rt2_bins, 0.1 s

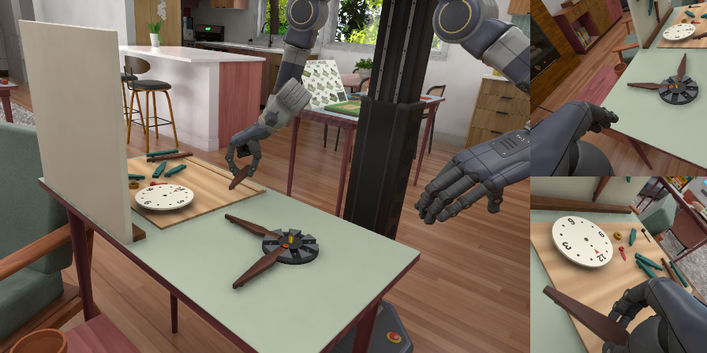R 349 -165 861, 0 -1 -100, 47 -88 0, 21, tips 15 27 124, 24 64 125, 6 64 125, -10 41 57, -22 41 52. L 419 372 984, -16 -20 -97, -77 64 0, 96, tips 15 12 123, 21 -106 124, 4 -106 125, -13 -107 122, -28 -104 102. Base. Camera 1006 496 1217, -70 -62 -37, -68 73 6

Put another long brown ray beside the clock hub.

0 128 137 127 128 129 156 238 128 128 128 128 128 128 128 128 128 128 128 128 128 128 128 128 128 128 128 128 128 0 128 128 128 128 128 128 128 128 128 128 128 128 128 128 128 128 128 128
